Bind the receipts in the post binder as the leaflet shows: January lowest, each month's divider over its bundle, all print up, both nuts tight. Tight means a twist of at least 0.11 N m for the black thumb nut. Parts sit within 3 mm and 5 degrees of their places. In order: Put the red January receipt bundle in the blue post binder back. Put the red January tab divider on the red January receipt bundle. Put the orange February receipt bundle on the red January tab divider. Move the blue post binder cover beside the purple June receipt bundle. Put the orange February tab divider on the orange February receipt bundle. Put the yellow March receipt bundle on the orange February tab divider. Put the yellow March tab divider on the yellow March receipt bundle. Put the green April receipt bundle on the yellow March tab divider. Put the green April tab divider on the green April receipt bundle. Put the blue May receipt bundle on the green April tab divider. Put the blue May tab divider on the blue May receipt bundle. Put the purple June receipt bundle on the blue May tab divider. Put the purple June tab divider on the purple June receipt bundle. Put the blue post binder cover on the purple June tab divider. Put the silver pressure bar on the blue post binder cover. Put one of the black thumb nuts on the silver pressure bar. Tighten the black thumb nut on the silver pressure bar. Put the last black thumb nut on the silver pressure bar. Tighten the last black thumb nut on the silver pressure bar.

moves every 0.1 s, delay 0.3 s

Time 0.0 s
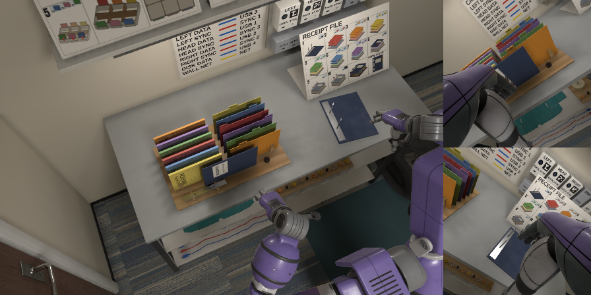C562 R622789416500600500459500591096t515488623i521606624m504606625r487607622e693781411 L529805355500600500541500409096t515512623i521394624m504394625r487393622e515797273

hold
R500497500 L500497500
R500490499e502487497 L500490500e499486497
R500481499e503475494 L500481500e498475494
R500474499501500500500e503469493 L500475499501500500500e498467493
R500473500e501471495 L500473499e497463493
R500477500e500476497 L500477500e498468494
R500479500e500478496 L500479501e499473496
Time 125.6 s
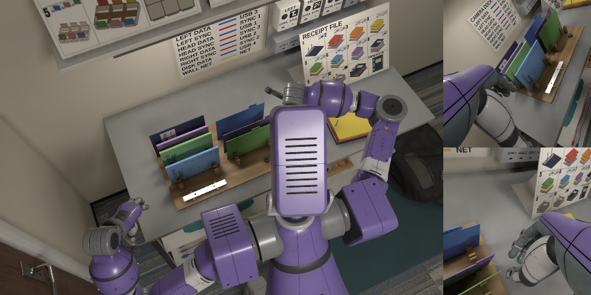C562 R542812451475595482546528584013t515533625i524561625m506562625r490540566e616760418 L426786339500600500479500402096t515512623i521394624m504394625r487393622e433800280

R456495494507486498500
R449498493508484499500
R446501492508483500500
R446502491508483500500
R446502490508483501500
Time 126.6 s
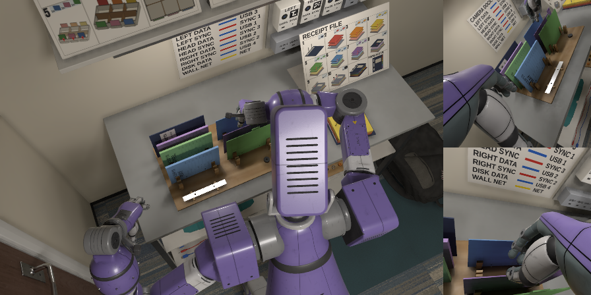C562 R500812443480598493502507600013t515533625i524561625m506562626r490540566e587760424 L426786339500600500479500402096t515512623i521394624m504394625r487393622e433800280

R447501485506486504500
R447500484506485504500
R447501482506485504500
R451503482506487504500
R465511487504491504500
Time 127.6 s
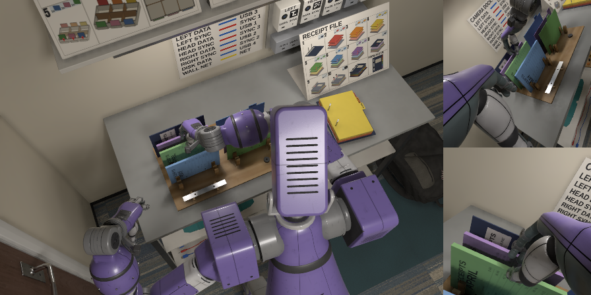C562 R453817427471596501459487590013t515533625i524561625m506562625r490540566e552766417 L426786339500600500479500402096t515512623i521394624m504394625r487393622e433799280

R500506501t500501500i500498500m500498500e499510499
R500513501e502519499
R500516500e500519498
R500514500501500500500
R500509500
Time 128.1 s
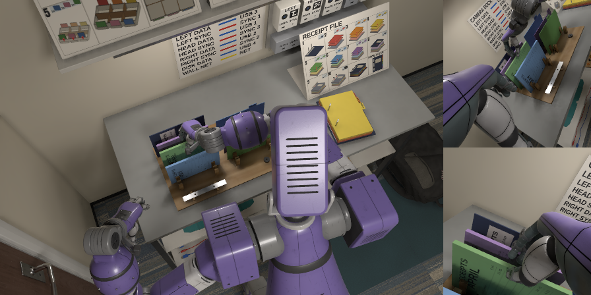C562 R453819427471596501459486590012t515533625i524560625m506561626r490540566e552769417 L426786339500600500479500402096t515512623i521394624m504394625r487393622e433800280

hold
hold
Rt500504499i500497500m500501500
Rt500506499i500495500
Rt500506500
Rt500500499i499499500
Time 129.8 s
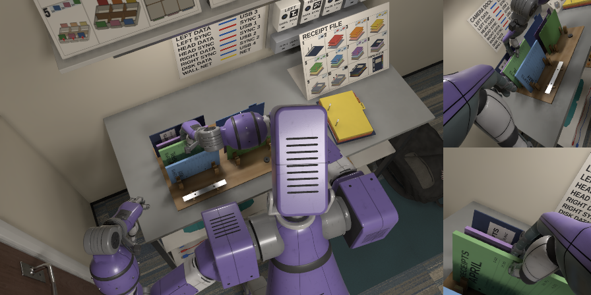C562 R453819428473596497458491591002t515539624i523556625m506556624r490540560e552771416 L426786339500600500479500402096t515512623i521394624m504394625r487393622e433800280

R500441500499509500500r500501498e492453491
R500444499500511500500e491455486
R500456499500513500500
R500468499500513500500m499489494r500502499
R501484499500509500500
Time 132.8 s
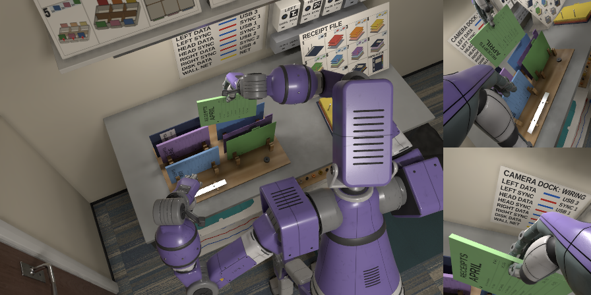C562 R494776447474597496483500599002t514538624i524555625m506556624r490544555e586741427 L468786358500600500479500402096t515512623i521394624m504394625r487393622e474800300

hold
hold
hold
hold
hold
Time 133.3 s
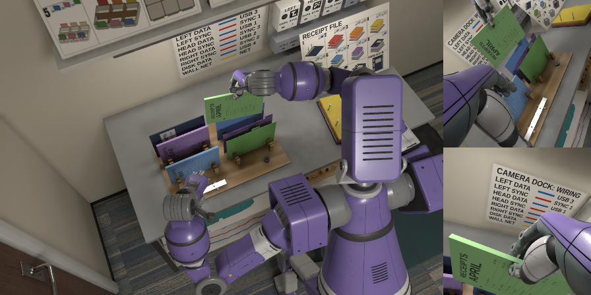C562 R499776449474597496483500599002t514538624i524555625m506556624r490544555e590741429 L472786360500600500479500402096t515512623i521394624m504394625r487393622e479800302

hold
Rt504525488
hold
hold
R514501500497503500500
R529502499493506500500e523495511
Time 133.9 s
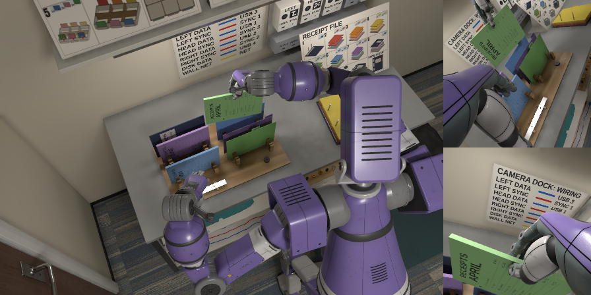C562 R498776449474597496483500599002t514538624i524555625m506556624r490544555e590741429 L472786360500600500479500402096t515512623i521394624m504394625r487393622e479800302

R543503499489508500500e536491514
R552503499487510499500e543494515
R556504499486511500500e546499515
R557504499485512500500
R557504498484513501500
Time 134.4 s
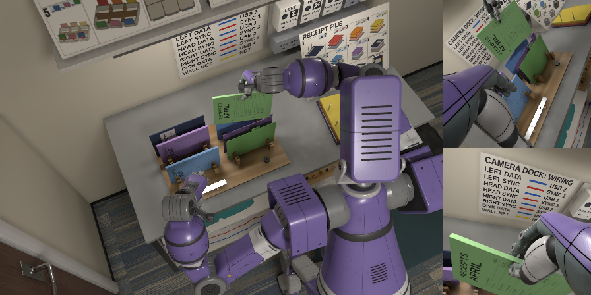C562 R509777449474596489490509599002t514539623i524555625m506556624r490544555e599739434 L472786360500600500479500402096t515512623i521394624m504394625r487393622e479800302

R558505498484513502500
R559506498483513503500
R559507498483514504500
R558511499482515505500
R555514500483514506500
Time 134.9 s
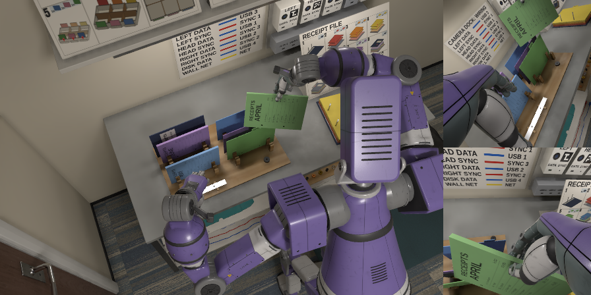C562 R538779448468590471512534593002t514539623i524555625m506556624r490544555e625742441 L472786360500600500479500402096t515512623i521394624m504394625r487393622e479800302

R553519501483514507500
R550524502484514507500
R548528504485515508500
R546530506486515509500
R543531507487514510500
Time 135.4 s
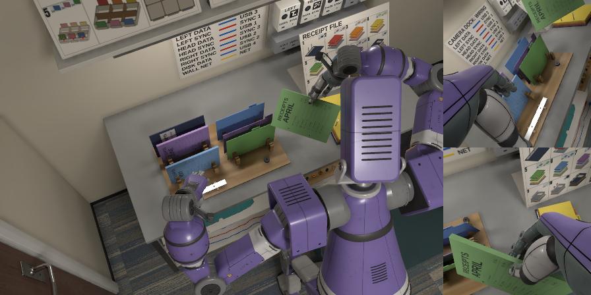C562 R567785449450575456529562573002t514538623i524555625m506556624r490544555e656753440 L472786360500600500479500402096t515512623i521394624m504394625r487393622e479800302

R541530508488514511500
R539529511489514511500t505526488i497489496m500488494
R537528513489514511500
R537528516490514512500
R537526518491514512500
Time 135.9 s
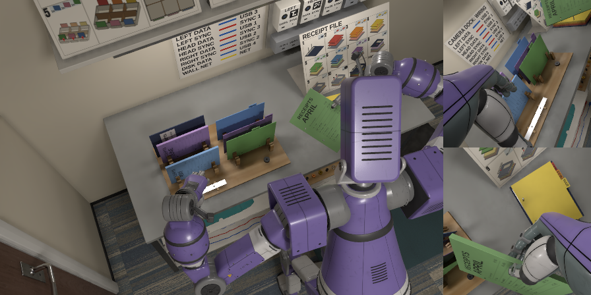C562 R590801453427553456533583545002t514538624i524555625m506556624r490544555e682767426 L472786360500600500479500402096t515512623i521394624m504394625r487393622e479800302

R536524519492514512500
R535523521493514512500
R535522523493514513500
R535521525494514513500
R534519526495513512500
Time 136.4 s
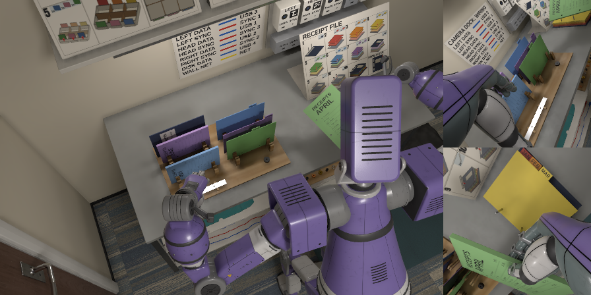C562 R609814463409529470523595522002t515538624i523555625m508556624r490544555e694771413 L472786360500600500479500402096t515512623i521394624m504394625r487393622e479800302

R531518524496512511500e497506504
R525520519497510509500
R516520513499507506500
R507514506499503503500
hold
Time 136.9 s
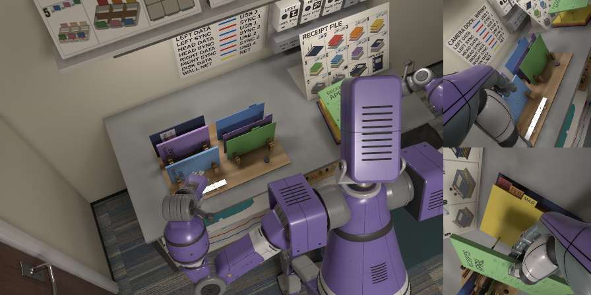C562 R626824477401505491504600507002t515538624i523555625m508556624r490544555e695775410 L472786360500600500479500402096t515512623i521394624m504394625r487393622e479800302

hold
hold
R499502498497502498500
R498505496494503497500
R499504496495503498500
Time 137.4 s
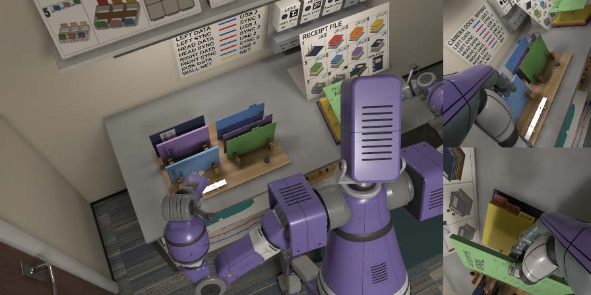C562 R630830481400500497499600505002t515538624i523555625m508556624r490544555e694778412 L472786360500600500479500402096t515512623i521394624m504394625r487393622e479800302

hold
R500500500499500500500
hold
hold
R501502500
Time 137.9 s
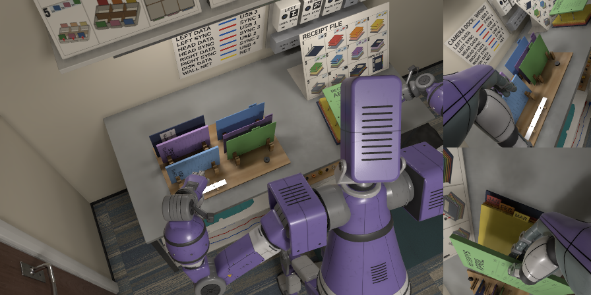C562 R630831480400503501503600500002t515538624i523555625m508556624r490544555e695777411 L472786360500600500479500402096t515512623i521394624m504394625r487393622e479800302

R501505500500499500500
R501507500
R500507500
R500507500
R500506500t505527488i499490496m497487494
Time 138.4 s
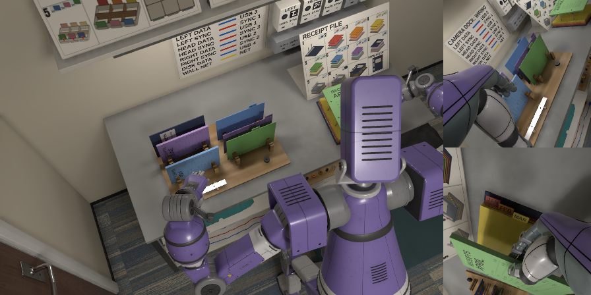C562 R630832480400503500503600499002t515538624i523555625m508556624r490544555e694777412 L472786360500600500479500402096t515512623i521394624m504394625r487393622e479800302

hold
hold
Ri498491497m500490496
hold
R499501500500500499500t504521491i498493497m501494497
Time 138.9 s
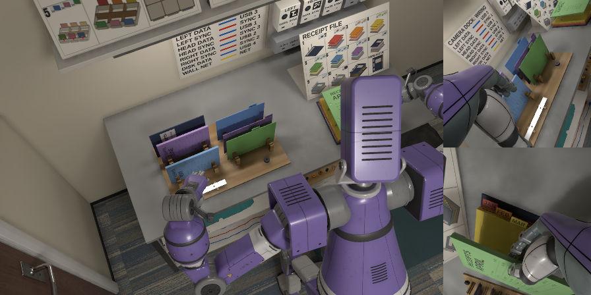C562 R630835480400503499503600499002t515538624i524555625m505556624r490544555e693779413 L472786360500600500479500402096t515512623i521394624m504394625r487393622e479800302

R499502500501500496500t501507498i499497499m500497499
R499502500502500492500t500499500i500500499m499500500
R498503499503500488500t500498500i500501500m499500500
R497505499504500485500t500498500i500501500m499501500
R497505500504500484500t500498500i500502500m500502499
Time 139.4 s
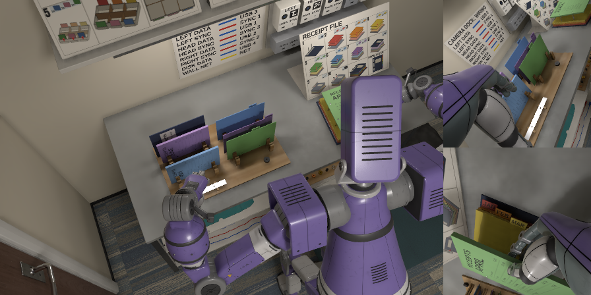C562 R630836480400506499506600500003t515538624i524556625m505556624r490544555e693779412 L472786360500600500479500402096t515512623i521394624m504394625r487393622e479800302

R498505500504500484500t500494500i500506500m500506500r500499502
R498505500504500484500i500507500m501508500r500498506
R498505500504500484500i499506500m502508501r500497506
R498505499504500484500r500498507
R498505499504500484500m502501500r500499505
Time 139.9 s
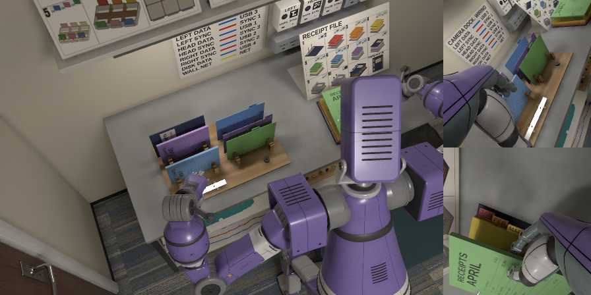C562 R629839480405531501531595507011t515534624i525560625m504560624r490543556e694775412 L472786360500600500479500402096t515512623i521394624m504394625r487393622e479800302

R498505500504500484500m501499500r500500504
R498505500504500485500i499498499m500498500r500500502
R500504500503500487500m500497500
R504503501503500489500
R509501502502500492500i500498500
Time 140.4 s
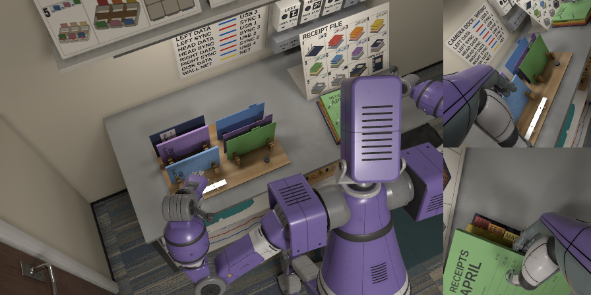C562 R629843480418557504557581515022t515530624i524567626m506567625r490540565e694774413 L472786360500600500479500402096t515512623i521394624m504394625r487393622e479800302

R512496503501500494500i500498500
R507485501502499492500i500497500
R497476497503496489500i500499500e499490503
R480477488502489488500
R467485481501483490500
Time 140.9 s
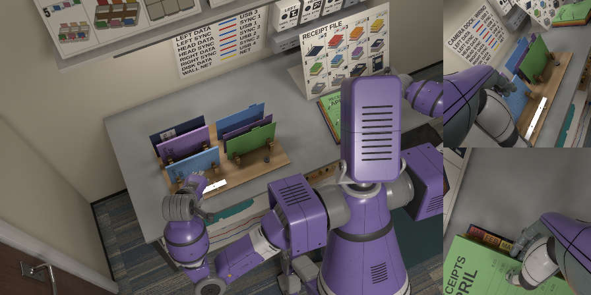C562 R632845481429570508570568519020t515529624i523565625m506565625r490540566e693774415 L472786360500600500479500402096t515512623i521394624m504394625r487393622e479800302

R460489478501479491500
R459489479501478492500
R456489480501477492500
R456489481502477492500e476498524
R456488483503478492500e473496525
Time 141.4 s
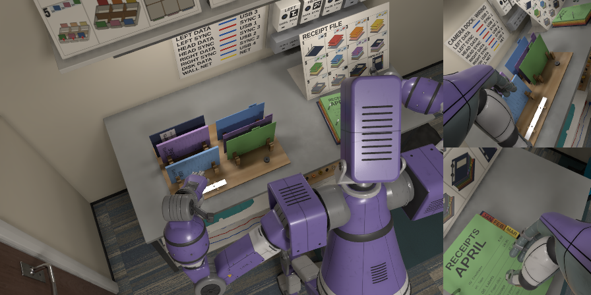C562 R622835473443582498575553539019t515529624i523564625m506564625r490540566e689771419 L472786360500600500479500402096t515512623i521394624m504394625r487393622e479800302

R454487484504477492500e470494526
R452487486505477493500
R450485487506476493500
R447485487506476493500
R447484488507476494500
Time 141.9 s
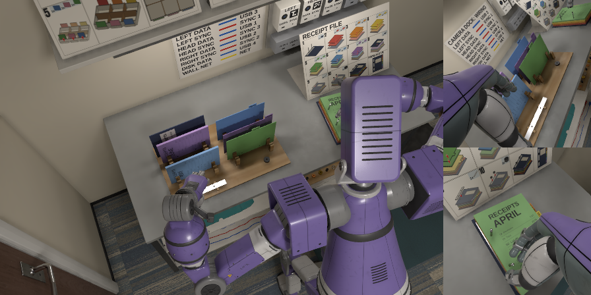C562 R600829462461590482559540570019t515529624i523564625m506564625r490540566e675770431 L472786360500600500479500402096t515512623i521394624m504394625r487393622e479800302

R448485489507477496500
R447484489507478497500e454487514
R448485490507479497500
R447485490508480497500
R448486490508481499500
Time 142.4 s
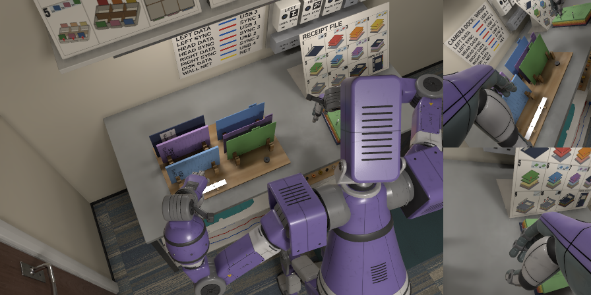C562 R573821454480596481526524594019t515529624i523564625m506564625r490540566e652766442 L472786360500600500479500402096t515512623i521394624m504394625r487393622e479800302

R447486489508480500500
R448488488507481500500
R448489488507482500500
R446490487507482501500
R450493487507483501500
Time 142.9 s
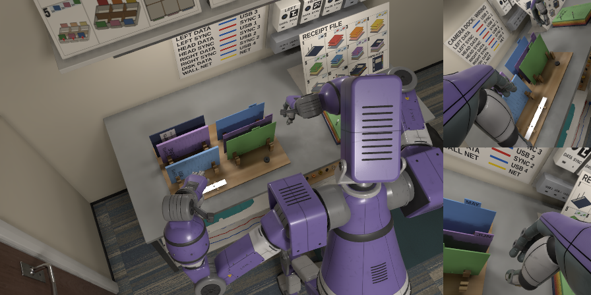C562 R545814448490599489490510599019t515529624i523564625m506564625r490540566e627760445 L472786360500600500479500402096t515512623i521394624m504394625r487393622e479800302

R463504491505487501500
R479514495503493501500
R492513498501497501500
hold
R501501500500500501500
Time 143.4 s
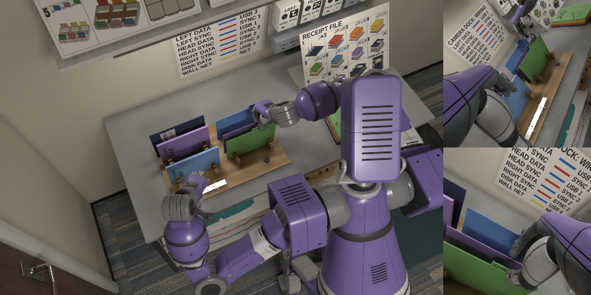C562 R520810441492600498460498592019t515529624i523564625m506564625r490540566e607758441 L472786360500600500479500402096t515512623i521394624m504394625r487393622e479800302

hold
R500501501t500502500i501498500m500498500
R500507501t500504500i501496500m500496500
R500513500m500496500
R501515500t500502500i500499500m500499500
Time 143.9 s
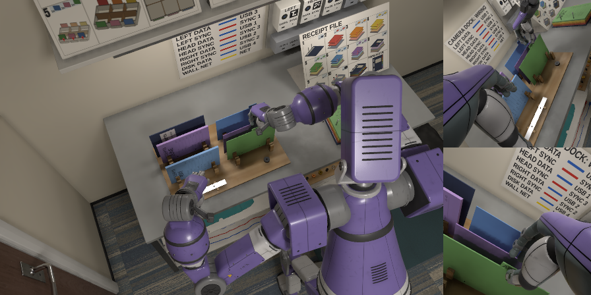C562 R518814440491600499458497591019t515529624i523564625m506564625r490540566e606760441 L472786360500600500479500402096t515512623i521394624m504394625r487393622e479800302

R501514500t500506498i499497499m500497499
R500509500t500501500i500499500m500498500
Rt500505498i499498499m500497499
R500500500t501513495i499494498m500494497r500500498
Rt500499501i500500501m500500501r500500501
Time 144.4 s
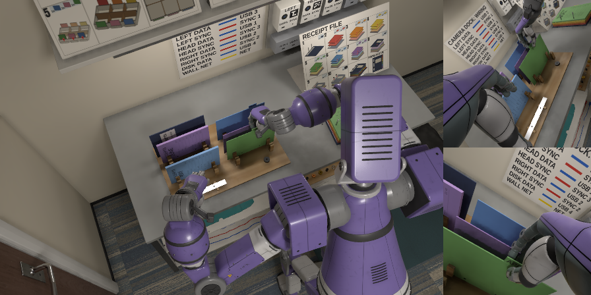C562 R518820440491600499458497591011t515534624i524560625m506561625r490540566e605763441 L472786360500600500479500402096t515512623i521394624m504394625r487393622e479800302

Rt500501500i500500501m500499500r499500500
Rt501509497i499497499m499496499r500500498
R500500501t500496502i500501501m500502501r500500501
Ri501502501
Rt499493503m501504502r500500502
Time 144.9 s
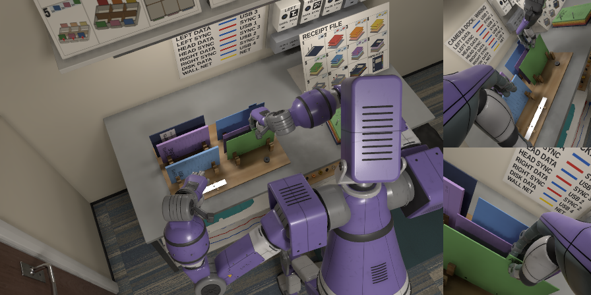C562 R518820440491600499458497591004t515538623i523558625m506557625r490540566e605764441 L472786360500600500479500402096t515512623i521394624m504394625r487393622e479800302

Rt500497501
hold
Rt500501500
Rt500508500i500494500m500494500
hold
Rt500508499i500493499m500494499
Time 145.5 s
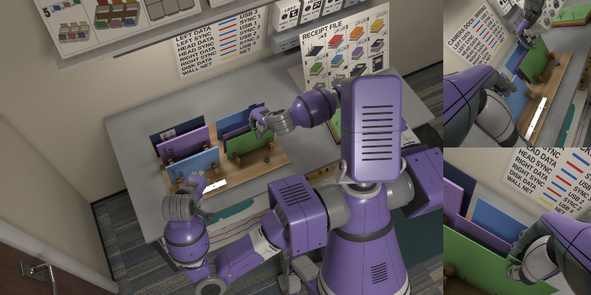C562 R518820441491600499458497591010t515534625i524558626m507559626r490540566e605764441 L472786360500600500479500402096t515512623i521394624m504394625r487393622e479800302

Ri499498499m499499499
Rt501510496i499496498m499497498r500500498
Rt502516494i498494497m499494497r500500497
R500493501499500500500t502517493i498492497m500493496
R500481501498500499500r500500497
R500468502497500499500i498492497r500500497
R499459502497500499500m499493497
